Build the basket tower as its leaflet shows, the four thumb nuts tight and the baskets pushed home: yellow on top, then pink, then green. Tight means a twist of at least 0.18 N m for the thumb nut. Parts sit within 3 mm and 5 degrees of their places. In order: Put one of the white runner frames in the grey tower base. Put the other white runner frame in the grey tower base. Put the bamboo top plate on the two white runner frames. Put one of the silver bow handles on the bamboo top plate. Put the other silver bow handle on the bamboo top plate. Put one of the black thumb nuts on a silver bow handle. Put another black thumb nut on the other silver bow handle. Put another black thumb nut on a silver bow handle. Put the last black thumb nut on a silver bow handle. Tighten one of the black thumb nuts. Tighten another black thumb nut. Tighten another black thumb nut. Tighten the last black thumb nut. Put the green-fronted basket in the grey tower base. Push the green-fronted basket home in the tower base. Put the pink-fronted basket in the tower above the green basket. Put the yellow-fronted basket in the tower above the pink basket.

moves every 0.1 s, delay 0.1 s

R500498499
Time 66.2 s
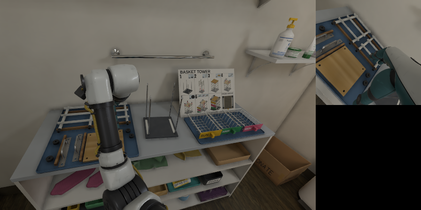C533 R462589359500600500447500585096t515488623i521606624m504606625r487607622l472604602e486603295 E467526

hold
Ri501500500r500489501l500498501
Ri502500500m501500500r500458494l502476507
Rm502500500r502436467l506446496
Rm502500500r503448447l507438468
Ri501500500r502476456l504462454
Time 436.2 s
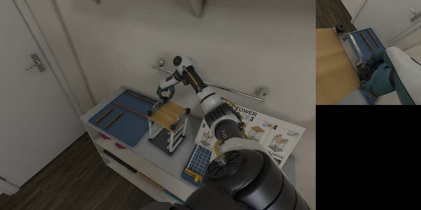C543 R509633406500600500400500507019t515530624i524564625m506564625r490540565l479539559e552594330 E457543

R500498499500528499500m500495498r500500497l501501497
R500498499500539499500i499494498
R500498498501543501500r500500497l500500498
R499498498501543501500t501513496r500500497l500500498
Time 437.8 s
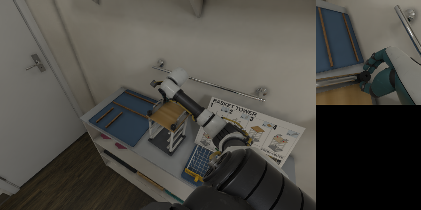C543 R509634407501600500467500594026t515526625i524568625m507567625r491540558l478540553e561604319 E457543

R498498499500455500500m500501500r500500504l501500504
R499498499500456500500t500505500i500497500m500497500r499500508l500499506
R499498499500457501500i500496500m500496500
R500498499500456501500t500506500i500496500l500500503
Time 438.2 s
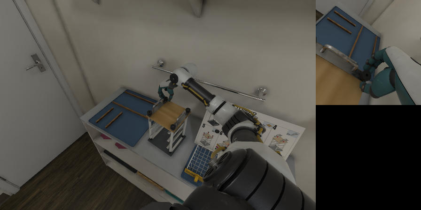C543 R509634406502600500417501556025t515527625i524567625m507567625r490540562l479539557e565595323 E457543

R499498498500460501500t500501500i500499500m499500500
R498498497500476501500t501506498i499496499m499499499r500501499l501501499
Rt501511496i499494498m500496498r500500497l501500497
Rt501515495i499494498m500495498
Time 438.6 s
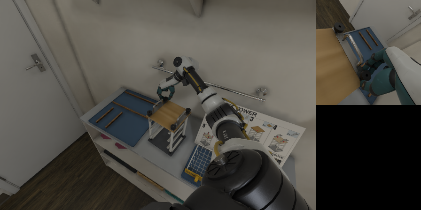C543 R509634406500600500400500509020t515529625i524565625m506564625r490540566l479539560e553594330 E457543

R500497498500506499500t501511497m500496499r500500497l501500497
R500497499500521499500r500500497
R500497499500536499500t501511497m500495499l500500498
R500497498500542500500t501509498i499496499m500497499r500500497l500500498
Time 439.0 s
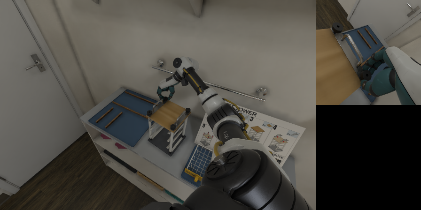C543 R509634406501600500402501520018t515531624i524565625m506563624r490540562l479539556e556595328 E457543

R500497498501542501500l500500498
R499498498501542501500t502511497i499494499m500496499r500501497l500501498
R499498499500544500500t502512496m500495498r500501497l500501498
R499498499500547500500t502513496i499493498l500501498
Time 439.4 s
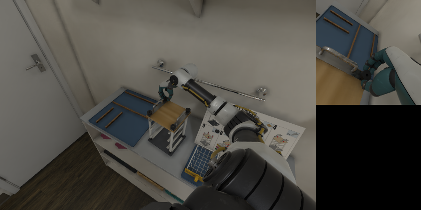C543 R509634406501600500430500571018t514531624i524565625m506563625r490540559l479540554e567596321 E457543

R499498499500550500500r500501498
R499498500500554500500t503513496l500501499
R499497500500545500500r500501499
R499497499500524499500
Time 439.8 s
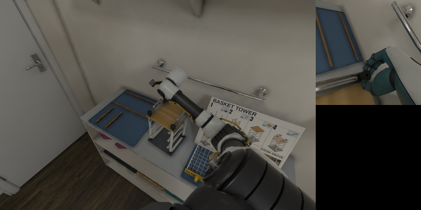C543 R509634406499600500492500600017t514531624i524564625m506562624r490541557l478541552e555610318 E457543

hold
R500497500500501499500r500502499
hold
R499497499
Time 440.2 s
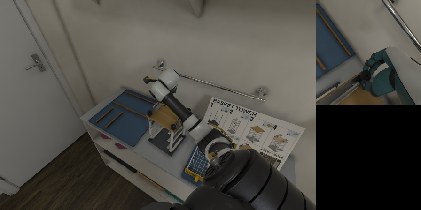C543 R509634406500600500513500599017t514531624i524564625m506562624r490542556l478541551e547613317 E457543

Rt503511497i499496499m500497499
Rt501504500i500498500m500499500
R499497500500495500500t500499500i500501500m500501500r500499500
R499498500500476500500t500497500i500503500m500503500
